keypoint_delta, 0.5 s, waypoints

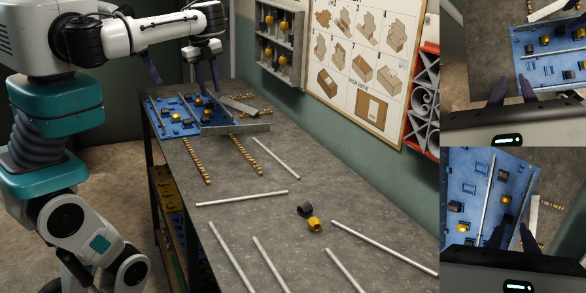R -43 471 1430, 16 99 5, 89 -17 42, 41. L -247 468 1565, 36 93 11, 29 0 -96, 36. Base. Camera 552, -1 43 90, 100 2 0

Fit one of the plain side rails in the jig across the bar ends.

R565508484543499515530478527 B500500500
